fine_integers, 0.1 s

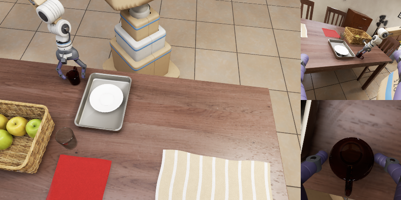R 244 -557 40, 26 -16 -95, -54 -84 -1, 70, tips 0 -44 146, 0 43 146. L 320 120 399, 21 -97 -12, -87 -24 43, 126, tips 0 75 146, 0 -74 147. Camera 954 -677 875, -40 33 -85, 61 79 2
24360,-55661,4002,29030,-8506,4587,6975,0,-4357,14604,0,4278,14629,32017,11952,39865,16115,-7837,9892,12610,0,7457,14601,0,-7409,14652

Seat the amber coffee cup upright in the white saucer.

24372,-55663,4034,29031,-8511,4595,5542,0,-3457,14604,0,3377,14629,32045,11939,39859,16102,-7834,9906,12610,0,7458,14600,0,-7410,14652
